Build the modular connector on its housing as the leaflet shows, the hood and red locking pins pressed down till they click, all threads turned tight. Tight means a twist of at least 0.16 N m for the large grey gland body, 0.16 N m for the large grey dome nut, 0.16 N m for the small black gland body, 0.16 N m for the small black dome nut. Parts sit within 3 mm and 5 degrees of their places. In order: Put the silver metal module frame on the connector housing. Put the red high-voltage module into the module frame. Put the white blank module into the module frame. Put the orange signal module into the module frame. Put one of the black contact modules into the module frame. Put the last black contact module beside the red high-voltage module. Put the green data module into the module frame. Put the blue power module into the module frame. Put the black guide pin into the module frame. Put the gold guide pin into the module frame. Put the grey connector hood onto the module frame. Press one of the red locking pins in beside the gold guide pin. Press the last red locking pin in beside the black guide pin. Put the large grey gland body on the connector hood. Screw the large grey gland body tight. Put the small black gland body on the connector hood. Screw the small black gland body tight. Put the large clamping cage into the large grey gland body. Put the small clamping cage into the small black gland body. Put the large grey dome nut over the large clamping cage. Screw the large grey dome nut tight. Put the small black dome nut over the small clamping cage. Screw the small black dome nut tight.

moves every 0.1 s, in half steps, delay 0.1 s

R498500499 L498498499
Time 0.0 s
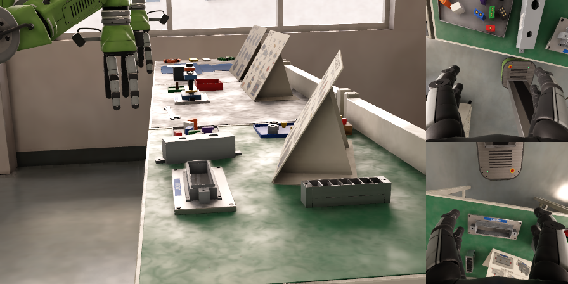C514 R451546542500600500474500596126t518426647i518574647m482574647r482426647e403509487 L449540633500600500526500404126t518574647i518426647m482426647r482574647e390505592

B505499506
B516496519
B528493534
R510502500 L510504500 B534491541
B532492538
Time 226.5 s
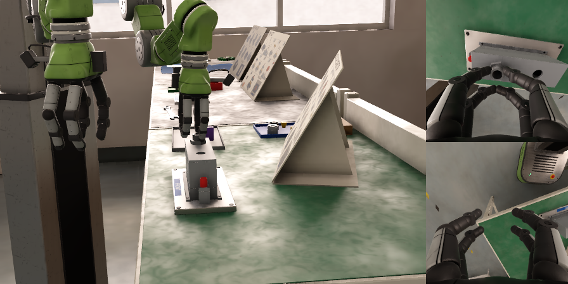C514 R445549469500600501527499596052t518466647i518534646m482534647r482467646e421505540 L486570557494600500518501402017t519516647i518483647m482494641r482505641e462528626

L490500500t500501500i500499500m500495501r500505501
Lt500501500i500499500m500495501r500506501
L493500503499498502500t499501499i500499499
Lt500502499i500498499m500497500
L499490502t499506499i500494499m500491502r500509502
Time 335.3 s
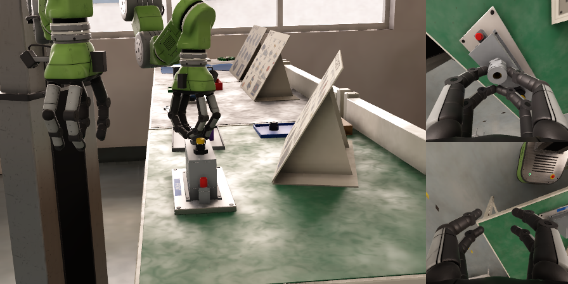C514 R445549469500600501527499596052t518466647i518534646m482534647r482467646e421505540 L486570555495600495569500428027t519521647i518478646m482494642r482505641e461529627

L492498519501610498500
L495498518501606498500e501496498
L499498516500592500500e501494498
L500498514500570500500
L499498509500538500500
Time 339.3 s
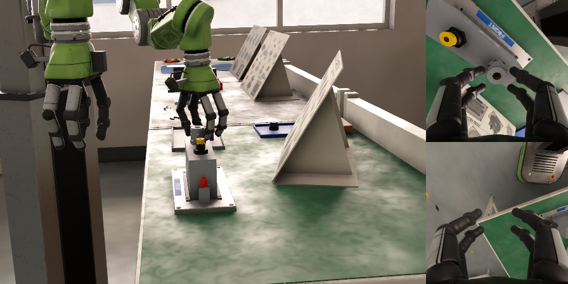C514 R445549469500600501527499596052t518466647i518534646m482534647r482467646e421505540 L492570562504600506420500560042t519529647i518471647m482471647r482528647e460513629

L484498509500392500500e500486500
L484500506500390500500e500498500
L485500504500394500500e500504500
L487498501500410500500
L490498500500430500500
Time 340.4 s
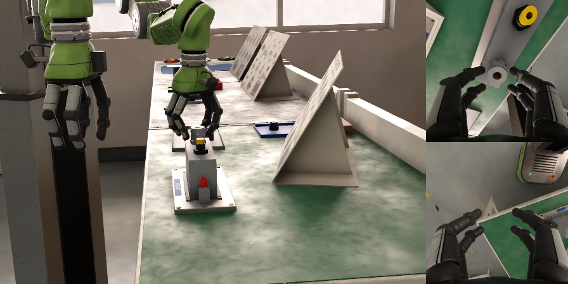C514 R445549469500600501527499596052t518466647i518534646m482534647r482467646e421505540 L487570562497600507412500452039t519528647i518473647m482472647r482527647e460510629

Lt500488500i500512500m500512500r500488500
Lt500497499i500505499m500505499r500496499
Lt500492496i500513495m500509496r500491496
Lt500487494i500521491m500515493r500485493
L501498503498514499500t500486494i500521491m500514493
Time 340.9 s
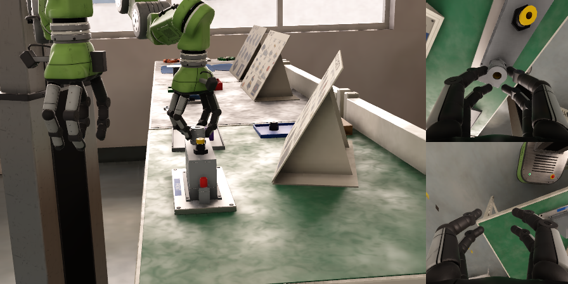C514 R445549469500600501527499596052t518466647i518534646m482534647r482467646e421505540 L487570562497600507412500452028t519522646i518478647m482489643r482511643e460510629

L504498505498540499500t500483494i500523491m500511495r500489495
L508498506500568500500m500506498r500494498
Re499500502 L512498503500592500500e502522497
L514498500500604500500e502526497
Re501502498 L513498499500608500500e501526498
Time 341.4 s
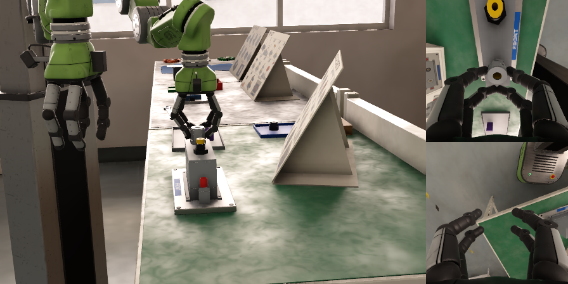C514 R445549469500600501527499596052t518466647i518534646m482534647r482467646e421505540 L490570562501600507401500517028t519522646i518478646m482494641r482506642e460514629

L512498496500610500500
L512498493500608500500
L508498491500608500500
L505498489500608500500
L503498488500608500500
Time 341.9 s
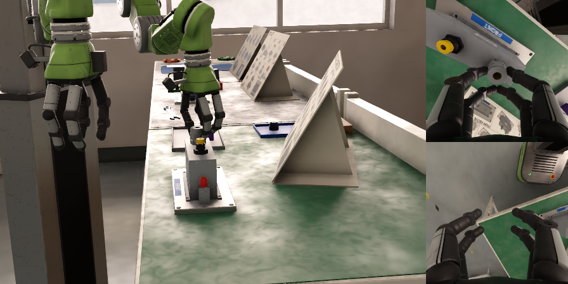C514 R445549469500600501527499596052t518466647i518534646m482534647r482467646e421505540 L493570560507600503463500593028t519522646i518478646m482494642r482506642e461520629

L501498488500610500500
Re500498500 L496498488500610500500e502524497
L493498488500608500500e503522495
Re501502498 L491498489499608502500e502518497
L488498492499608502500
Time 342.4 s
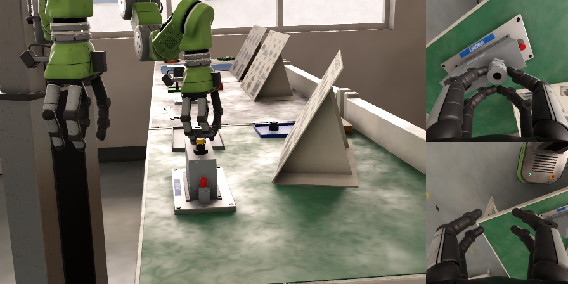C514 R445549469500600501527499596052t518466647i518534646m482534647r482467646e421505540 L493570555505600496560500580028t519522646i518478646m482494642r482506642e461525628

L487498494500610500500
L485498497500610500500
L484498499500608500500
L483498503500608500500
L485498504500598500500
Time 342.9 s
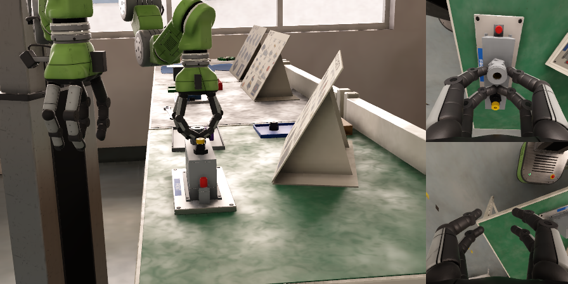C514 R445549469500600501527499596052t518466647i518534646m482534647r482467646e421505540 L489570554499600493599500490028t519522646i518478646m482494642r482506642e461528627

L488498507500582500500
L490498508500564500500
L493498507500554500500t499485495i501521492m500504498r500496498
L493498507500548500500t499484494i501523491m500506497r500494497
L494498508500546500500
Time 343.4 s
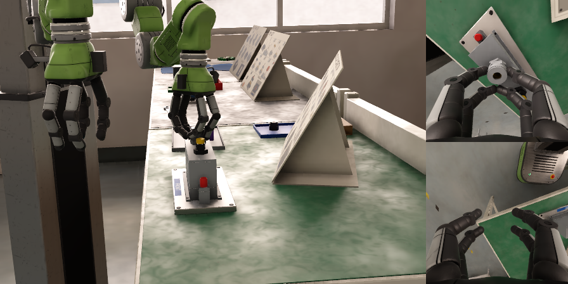C514 R445549469500600501527499596052t518466647i518534646m482534647r482467646e421505540 L486570555495600495576500435028t519522646i518478646m482494642r482506642e462529627

L494498508500546500500
L494498508500546500500
L494498508500546500500
L494498508500546500500
L496498509500546500500
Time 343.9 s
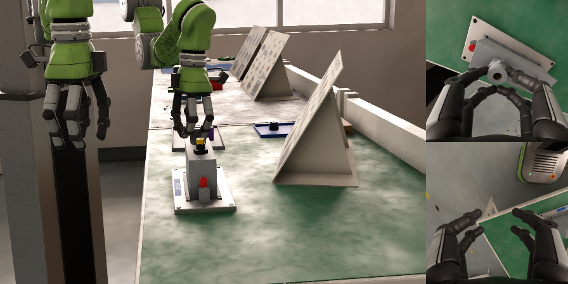C514 R445549469500600501527499596052t518466647i518534646m482534647r482467646e421505540 L485570556493600497541500409027t519522646i518479646m482494641r482506641e462530626

L496498509500548500500
L497498508500538500500e500494500
Le500492500
hold
hold
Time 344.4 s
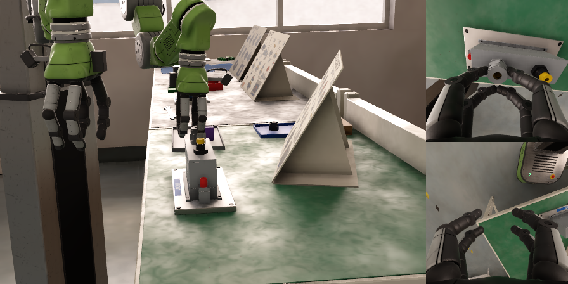C514 R445549469500600501527499596052t518466647i518534646m482534647r482467646e421505540 L485570557493600499518500402027t519522646i518479646m482494641r482506641e462529627

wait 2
L499498504500504500500t500492498i500512497m500503499r500497499
L499498504498506499500t500501500i500501500m500501500r500499500
Li500499500m500499500r500501500
L499500502500500500500t500501500i500499500m500498500r500502500
Lt500501500i500498500m500498500r500502500
